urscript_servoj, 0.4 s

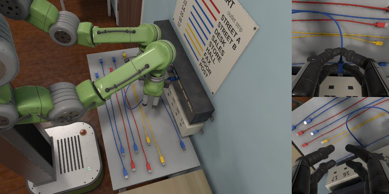R joints -10 -18 64 67 120 147 66, 465 -131 216, 0 0 -100, 44 90 0, 21, tips 18 -19 146, 18 18 147, -18 19 146, -18 -19 147. L joints -18 -1 41 59 42 -122 -29, 499 62 118, 0 1 -100, -1 100 1, 0, tips 18 5 146, 18 -4 147, -18 -10 145, -18 13 145. Torso joints 800. Base. Camera 254 -530 925, 23 49 -84, 95 -29 10
servoj([-0.1715, -0.3203, 1.1118, 1.1758, 2.1029, 2.5713, 1.1592]) # right
rq_move(213) # right
set_thumb([0.018, -0.019, 0.146]) # right
set_index([0.018, 0.018, 0.147]) # right
set_middle([-0.018, 0.019, 0.146]) # right
set_ring([-0.018, -0.019, 0.147]) # right
servoj([-0.3175, -0.0182, 0.7121, 1.0214, 0.7291, -2.1293, -0.5106]) # left
rq_move(255) # left
set_thumb([0.018, 0.005, 0.146]) # left
set_index([0.018, -0.004, 0.147]) # left
set_middle([-0.018, -0.010, 0.145]) # left
set_ring([-0.018, 0.013, 0.145]) # left
set_torso([0.800])
set_base([0.000, 0.000, 0.0000])

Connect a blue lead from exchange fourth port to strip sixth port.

servoj([-0.1301, -0.3076, 0.9983, 1.2496, 2.1440, 2.5110, 1.3307]) # right
rq_move(212) # right
servoj([-0.3396, 0.1247, 0.6382, 0.9141, 0.6979, -2.0630, -0.5430]) # left
set_thumb([0.018, -0.026, 0.124]) # left
set_index([0.018, 0.040, 0.110]) # left
set_middle([-0.018, 0.031, 0.116]) # left
set_ring([-0.018, -0.029, 0.117]) # left
